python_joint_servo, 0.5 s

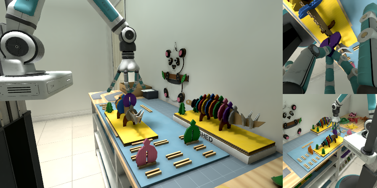R joints -11 13 126 -1 41 85, 467 76 222, 1 -2 -100, 30 -95 2, 2, tips 0 -8 146, 95 -30 143, 6 8 146, -6 7 146, -95 -31 143. Torso joints 750. Base. Camera 435 -670 371, 12 97 -22, 99 -13 -1
arm.servo_j([-0.193, 0.224, 2.199, -0.026, 0.712, 1.482])
arm.gripper.move(0.002)
arm.move_thumb(0.000, -0.008, 0.146)
arm.move_index(0.095, -0.030, 0.143)
arm.move_middle(0.006, 0.008, 0.146)
arm.move_ring(-0.006, 0.007, 0.146)
arm.move_little(-0.095, -0.031, 0.143)
torso.move(0.750)
base.move(0.000, 0.000, 0.000)

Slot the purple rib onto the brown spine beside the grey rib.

arm.servo_j([-0.195, 0.252, 2.203, -0.027, 0.680, 1.484])
arm.gripper.move(0.007)
arm.move_thumb(0.000, 0.012, 0.132)
arm.move_index(0.099, -0.032, 0.140)
arm.move_middle(-0.006, -0.008, 0.133)
arm.move_ring(0.006, -0.010, 0.131)
arm.move_little(-0.100, -0.033, 0.140)
